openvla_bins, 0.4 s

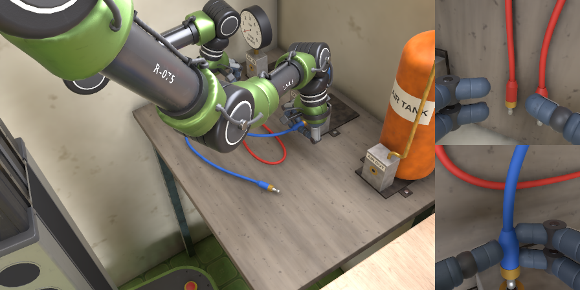R 206 -44 1051, -11 36 93, -54 -81 25, 8, tips 0 -11 125, 12 14 131, -12 14 131. L 21 -164 1159, 30 42 86, -77 63 -4, 28, tips 0 23 130, 12 -22 130, -12 -22 130. Base. Camera 794, -11 -69 -72

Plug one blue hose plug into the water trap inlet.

138 122 131 129 128 128 0 128 128 128 128 128 128 128 128 128 128 128 128 128 128 128 58 128 128 128 128 128 128 128 128 128 128 128 128
